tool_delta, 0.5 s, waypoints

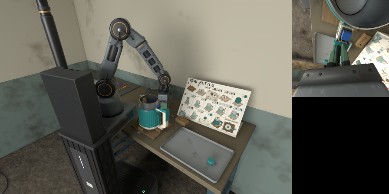R 83 527 849, 0 100 1, 26 -1 97, 8. Base. Camera 736, -3 47 88, 100 6 0

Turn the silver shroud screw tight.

R500500500500500495492 B500500500
